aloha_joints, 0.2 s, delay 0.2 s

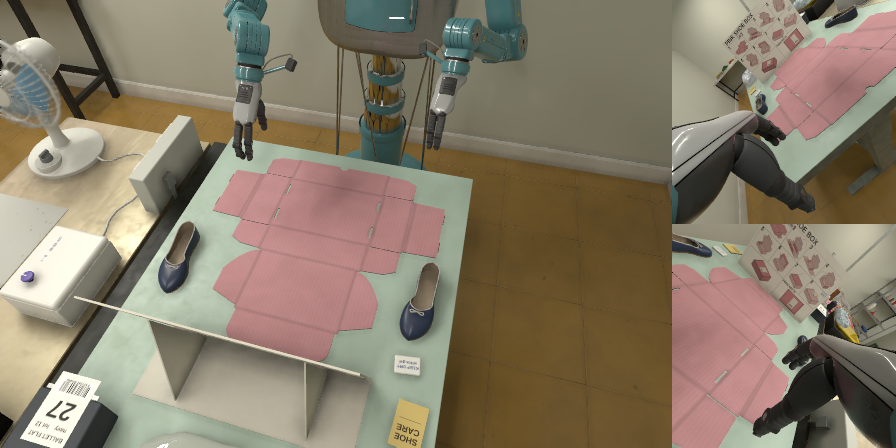R joints 50 20 -40 82 24 -79 33, 602 -176 141, -5 -1 -100, 100 1 -5, 88, tips 15 -4 125, 21 98 126, 4 99 125. L joints 9 22 -15 127 10 -91 24, 422 222 117, -3 0 -100, -100 -1 3, 87, tips 15 4 125, 21 -98 126, 4 -99 125. Torso joints 369. Base. Camera 1335 278 850, -59 -21 -78, -31 95 -3
[0.161, 0.381, -0.255, 2.211, 0.177, -1.590, 0.427, 0.91, 0.015, 0.004, 0.125, 0.021, -0.098, 0.126, 0.004, -0.099, 0.125, 0.877, 0.356, -0.691, 1.425, 0.411, -1.371, 0.572, 0.91, 0.015, -0.004, 0.125, 0.021, 0.098, 0.126, 0.004, 0.099, 0.125, 0.369, 0.000, 0.000, 0.000]

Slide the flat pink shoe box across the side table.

[0.478, 0.308, -0.282, 1.745, 0.227, -1.473, 0.336, 0.86, 0.015, 0.002, 0.125, 0.021, -0.095, 0.126, 0.004, -0.095, 0.125, 1.088, 0.207, -0.673, 0.743, 0.518, -1.048, 0.274, 0.86, 0.015, -0.002, 0.125, 0.021, 0.095, 0.126, 0.004, 0.095, 0.125, 0.369, 0.000, 0.000, 0.000]
